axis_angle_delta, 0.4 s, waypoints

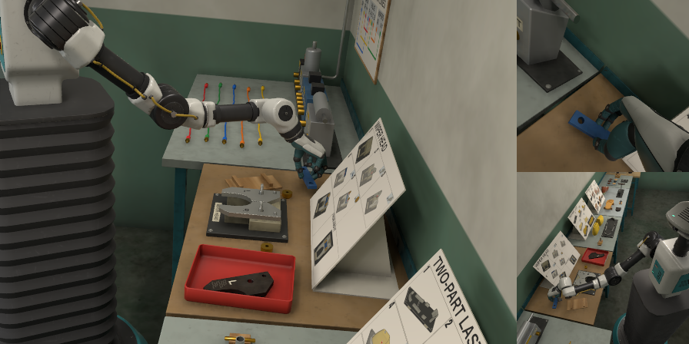R 677 -222 40, 2 0 -100, 95 -30 2, 20, tips 14 28 124, 25 63 125, 5 63 125, -9 41 57, -21 40 52. Base. Camera -197 -1526 764, 43 80 -42, 89 -44 9

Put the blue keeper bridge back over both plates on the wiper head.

position: -2.8 -1.7 7.1; rotation: -0.05 0.17 -0.98 1.8; gripper: 0.5; thumb: 0.4 3.4 -1.5; index: -0.3 -1.8 -0.7; middle: 0.0 -1.5 -0.7; ring: -0.1 0.1 -0.1; little: 0.0 0.2 -0.2
base: 0.0 0.0 0.0
